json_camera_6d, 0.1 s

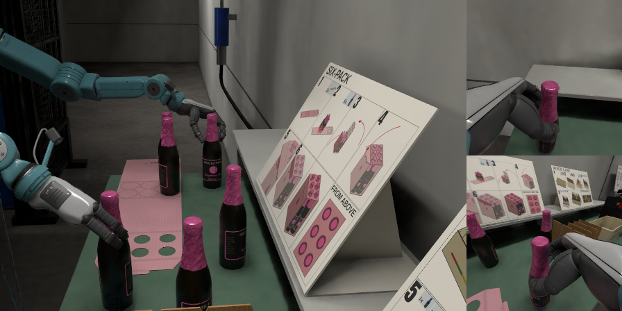R -215 131 796, 45 60 67, 69 25 -68, 47, tips 15 16 124, 21 78 125, 4 78 125. L -64 -53 1331, 33 89 -31, -86 16 -48, 48, tips 15 -16 124, 21 -78 125, 4 -78 125. Base. Camera 540, 2 -94 -33
{"right": {"position": [-0.215, 0.131, 0.796], "rotation": [0.572, -0.763, 0.301, 0.689, 0.248, -0.681], "gripper": 0.047, "thumb": [0.015, 0.016, 0.124], "index": [0.021, 0.078, 0.125], "middle": [0.004, 0.078, 0.125]}, "left": {"position": [-0.064, -0.053, 1.331], "rotation": [0.381, -0.425, -0.821, -0.862, 0.158, -0.482], "gripper": 0.048, "thumb": [0.015, -0.016, 0.124], "index": [0.021, -0.078, 0.125], "middle": [0.004, -0.078, 0.125]}, "base": [0.000, 0.000, 0.000]}

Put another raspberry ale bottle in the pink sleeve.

{"right": {"position": [-0.215, 0.131, 0.796], "rotation": [0.573, -0.762, 0.300, 0.688, 0.249, -0.682], "gripper": 0.044, "thumb": [0.015, 0.019, 0.124], "index": [0.021, 0.075, 0.125], "middle": [0.004, 0.076, 0.125]}, "left": {"position": [-0.064, -0.053, 1.331], "rotation": [0.382, -0.425, -0.821, -0.861, 0.158, -0.483], "gripper": 0.044, "thumb": [0.015, -0.019, 0.124], "index": [0.021, -0.075, 0.125], "middle": [0.004, -0.075, 0.125]}, "base": [0.000, 0.000, 0.000]}
